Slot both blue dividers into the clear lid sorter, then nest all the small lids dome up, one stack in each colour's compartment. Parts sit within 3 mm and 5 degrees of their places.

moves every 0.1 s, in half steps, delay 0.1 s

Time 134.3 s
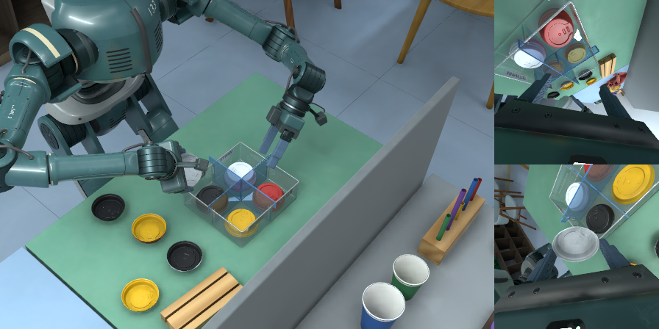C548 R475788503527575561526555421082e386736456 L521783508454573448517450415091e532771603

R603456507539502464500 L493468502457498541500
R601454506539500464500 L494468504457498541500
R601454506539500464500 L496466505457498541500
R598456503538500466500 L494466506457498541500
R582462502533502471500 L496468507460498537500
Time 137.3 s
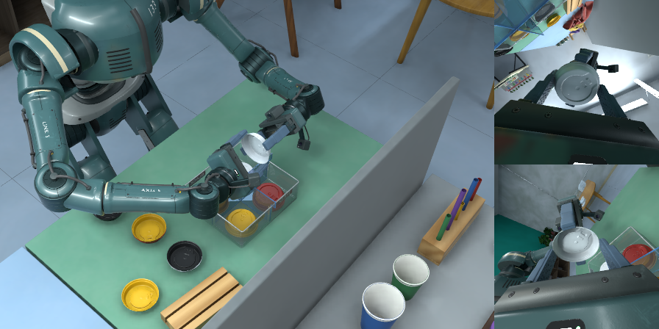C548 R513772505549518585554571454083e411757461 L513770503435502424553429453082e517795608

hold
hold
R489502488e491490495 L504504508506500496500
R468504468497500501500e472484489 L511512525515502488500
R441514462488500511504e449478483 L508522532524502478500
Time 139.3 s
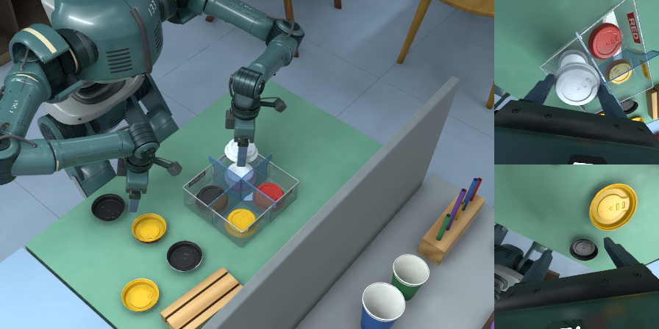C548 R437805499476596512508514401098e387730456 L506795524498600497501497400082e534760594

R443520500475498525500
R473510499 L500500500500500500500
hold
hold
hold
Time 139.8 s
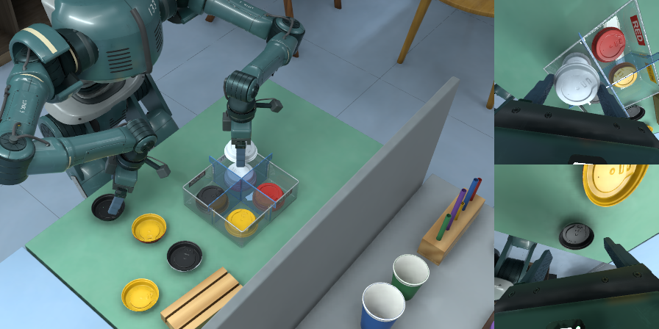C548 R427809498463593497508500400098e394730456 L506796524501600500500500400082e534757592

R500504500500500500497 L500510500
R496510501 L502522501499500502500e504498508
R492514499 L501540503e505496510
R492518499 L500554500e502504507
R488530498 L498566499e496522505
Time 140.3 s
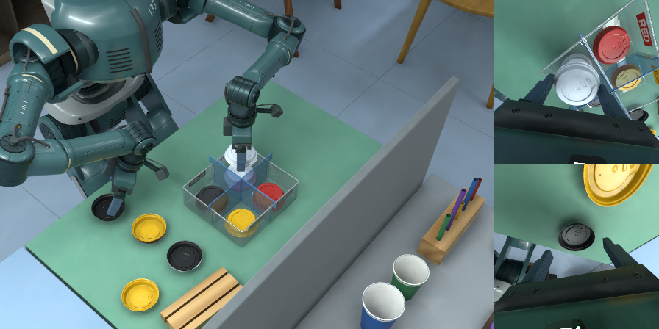C548 R426811498462593497508500400095e393731456 L506802525500600500500500400082e534757593

R482540498 L500568500e494532506
R482542498 L499560502
R485536499 L499548502
R492522499 L500532500
R496508499 L501518498
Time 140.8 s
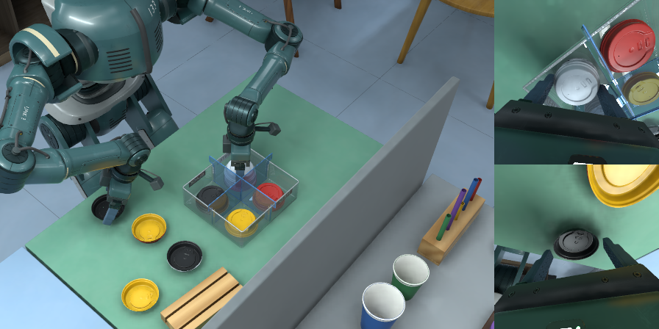C548 R422820498462593497508500400095e392736456 L506817525500600500500500400082e533763594

hold
hold
R500500500500500500486 L500500500500500500503
hold
hold
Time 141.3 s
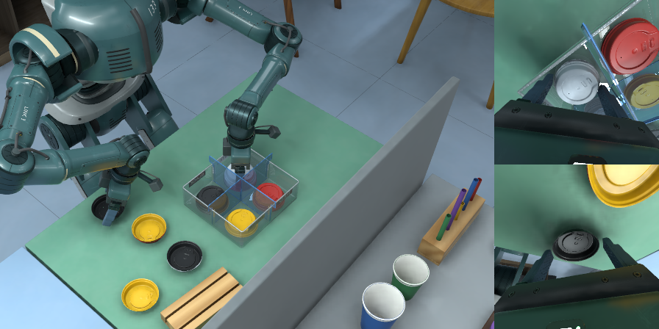C548 R422821498463593497508500400090e392736456 L506818524500600500500500400085e533764594

hold
R500500500500500500497
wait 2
R500476500 L500470500
R506452502503500499500 L500440500
R529434508512500489500 L500412500
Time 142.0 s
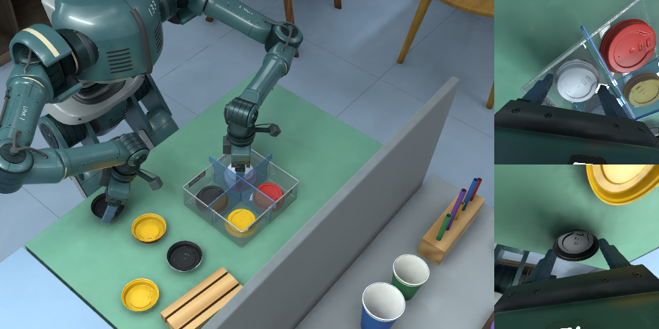C548 R422818498463593497508500400082e391736456 L506814524500600500500500400085e533763594

R554430516523500480500 L500402500497500501506
R574440518532500473500 L501406498488498511500
R585452522538500468500 L499420496478498522500
R591462524540500467500 L497446495468498532500
R591462524540500467500 L496464492460498537500
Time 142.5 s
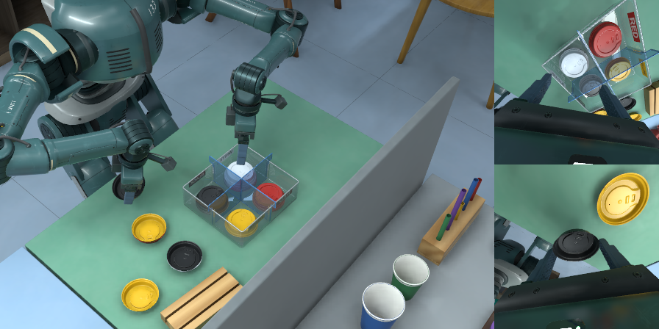C548 R439802502483596521511523403082e384731456 L506792524490599489502489401091e536754597

R592460522538500466500 L496476492458498539500
R590458521539500464500 L496476492458498539500
R589458523539500464500e511512499 L496474492458498539500
R590458521541502465500 L498470493457498541500
R590454521538502466500 L497470495459498541500
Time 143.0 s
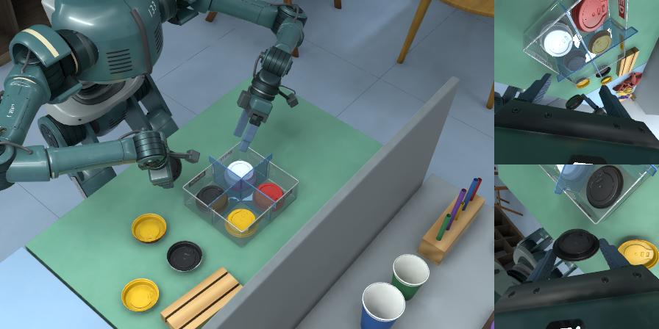C548 R462792508511584554522551417082e386734456 L505785522459579454513455412091e538764616

R588454521538500466500 L497468495459498541500
R588454521539500464500 L499470497458498539500
R588454521541500465500 L503468499458496539500
R586452520541500465500 L501468498457496541500
R585452517538500466500 L503468499457498541500
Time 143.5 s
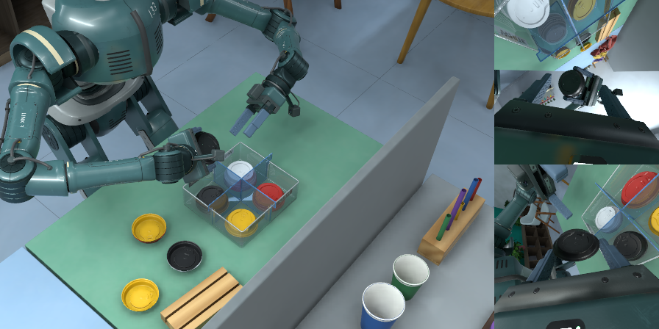C548 R486780514532553579540568439082e394743456 L505776521439537430535433434091e532777630

R573458514533502471500 L503468499461498536500
R556468510527502477500 L503472499467498531500
R532482506515502486500 L500482500479500518500
hold
L500500500499500502500
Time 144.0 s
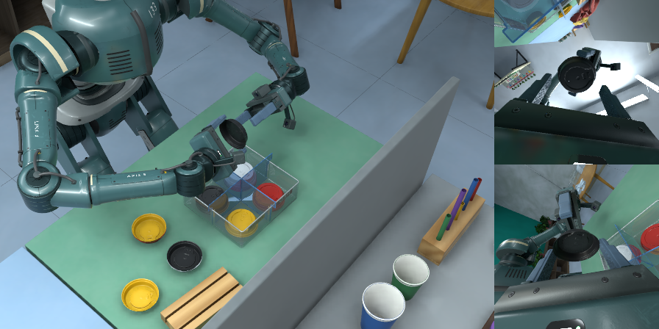C548 R500771516540527588554571454082e404754458 L505769521435500424554429454091e522790633

hold
hold
L491500489501502498500
L480500477
L475500468503502497500
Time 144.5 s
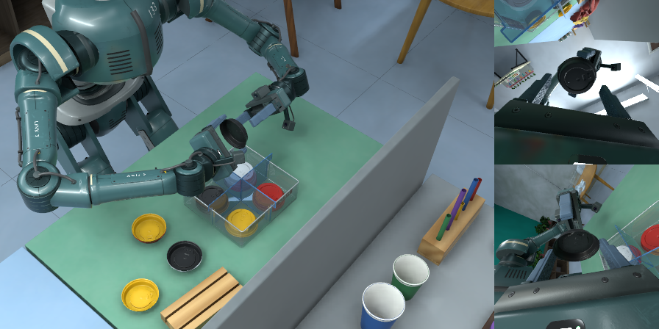C548 R500771517540527588554571454082e404754458 L504770520435500424553429454091e522791632

L477500469
L486500479503500499500
hold
L499500497
hold
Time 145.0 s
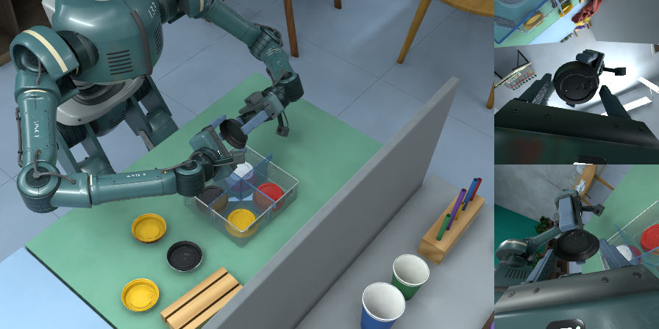C548 R500771516540527588554571454082e404754458 L500770514434502425552430452091e523791627

L500500500500500500490
hold
hold
hold
L500500500500500500497
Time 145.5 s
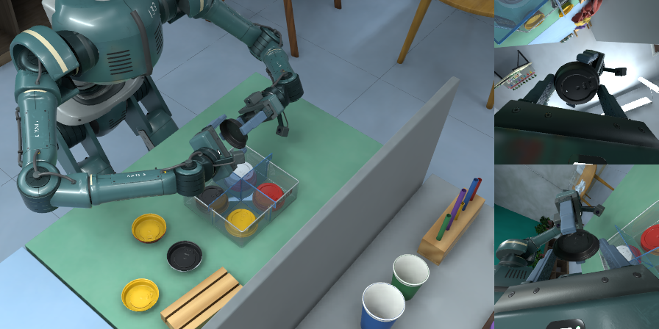C548 R500771516540527587554571454082e404754458 L500770514434502425552430452083e523791627

hold
L500500500500500500496
L500500500500500500508
hold
hold
hold
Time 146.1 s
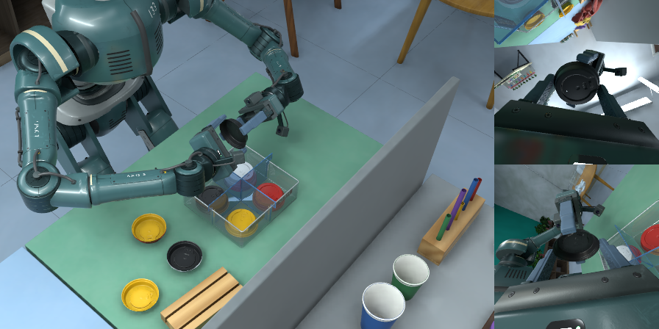C548 R500771516540527587554571454082e404754458 L500770514434502425552430452082e523791627

hold
R500500500500498500512
hold
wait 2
R490500491 L503504503504500495500
R473502472497502501500 L509512511513500485500
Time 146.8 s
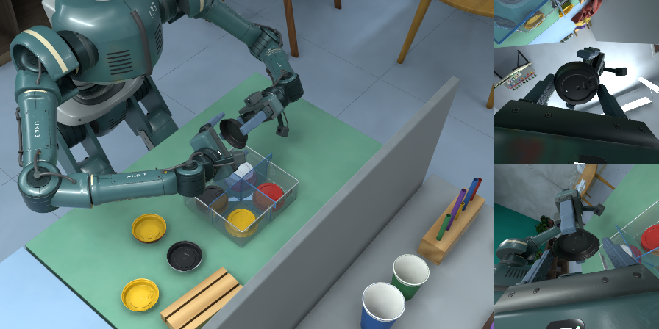C548 R500771516540527588554571454094e404754458 L500770514434502425552430452082e523791627

R454514455489502507504 L503522509525502477500
R437530448476504515500 L489532494536502468500
R433544448463506524500 L480538483542502461500
R433550455457508528500 L479538480543502459500
R437552460455508529500 L478538482543502459500
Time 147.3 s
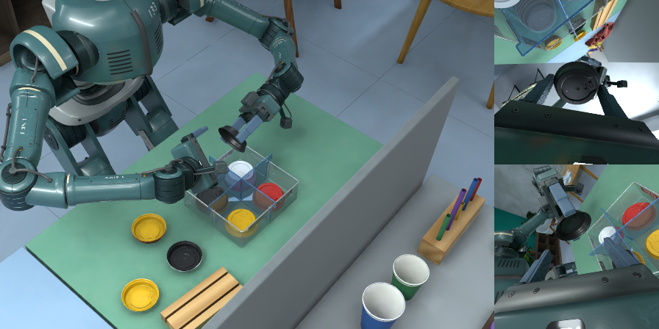C548 R488777506539544581546567442098e392749456 L499776514438535430536433435082e531779624

R439552461453508529500 L480538483543502459500
R439550461453508529500 L480536483543502459500
R437550460455508529500e478462503 L482534484540502461500
R437550460455508529500 L482532484540502461500
R437548460453508529500 L484532486542502461500
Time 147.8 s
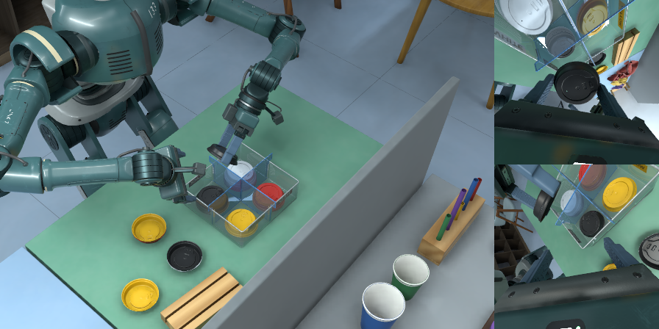C548 R472790496528580552525546415098e382739456 L494786509457577453514454412082e536765605

R435546460453508529500 L484530486543502459500
R436544458455508529500 L484530486543502459500
R440540459457508528500 L484528486540502461500
R446534465460508525500 L485524489537502466500
R460524474471506518500 L490516492525502475500
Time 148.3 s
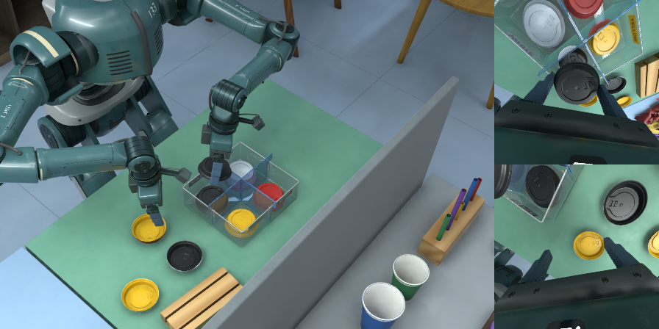C548 R455802485508599513511513401098e380735457 L490794506489599488502488401082e528752579

R481512487484502510500 L495506496513502487500
L500502500503500497500
hold
hold
R500506500502500501497e503492499 L498508499
